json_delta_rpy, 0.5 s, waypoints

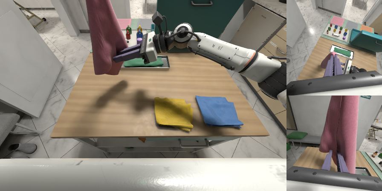R 529 107 1035, 8 93 -36, 100 -8 0, 19. L 507 115 1307, 57 7 -82, 41 -89 21, 3. Base. Head 0 55. Camera 142 0 1309, 57 0 -82, 0 -100 0

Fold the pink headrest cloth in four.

{"right": {"position": {"x": 2.3, "y": 1.8, "z": -0.7}, "rotation": {"roll": 3.3, "pitch": -0.6, "yaw": 9.0}, "grip": 0.09}, "left": {"position": {"x": -0.1, "y": -0.1, "z": 0.1}, "grip": 0.04}, "base": {"forward": -0.1, "left": 0.0, "turn_left": 0.0}}
